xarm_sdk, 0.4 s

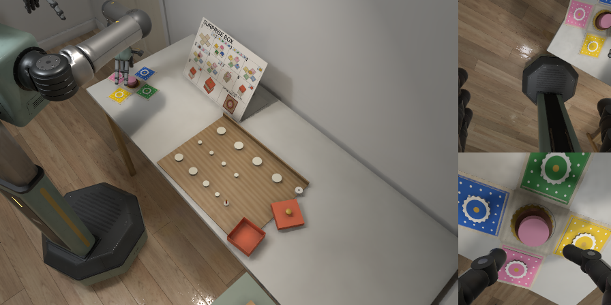R 554 -55 93, -1 0 -100, -96 -27 1, 57, tips 0 -38 145, 23 103 129, 0 37 146, -23 99 133. L 449 184 396, 0 0 -100, 0 -100 0, 126, tips 0 76 145, 23 -74 147, 0 -74 147, -23 -74 147. Base. Camera -424 -1011 1252, 53 23 -82, 42 -91 1
right.set_servo_cartesian([553.5, -54.9, 93.2, 179.4, 0.2, -74.5])
right.set_gripper_position(386)
right.move_thumb(0.0, -38.4, 144.7)
right.move_index(23.0, 102.6, 129.1)
right.move_middle(0.0, 36.6, 146.1)
right.move_ring(-23.0, 98.5, 132.8)
left.set_servo_cartesian([449.4, 184.2, 395.9, 180.0, 0.2, 0.0])
left.set_gripper_position(850)
left.move_thumb(0.0, 75.7, 144.9)
left.move_index(23.0, -74.1, 146.5)
left.move_middle(0.0, -74.1, 146.5)
left.move_ring(-23.0, -74.1, 146.5)
base.move(0.0, 0.0, 0.0)

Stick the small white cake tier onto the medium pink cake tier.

right.set_servo_cartesian([553.7, -52.9, 92.9, 179.3, 0.1, -74.5])
right.set_gripper_position(393)
right.move_thumb(0.0, -39.2, 144.7)
right.move_index(23.0, 101.9, 129.5)
right.move_middle(0.0, 37.0, 146.1)
right.move_ring(-23.0, 99.8, 131.3)
left.set_servo_cartesian([449.6, 186.9, 395.3, 179.9, 0.2, 0.0])
base.move(-3.3, -16.3, 0.6)
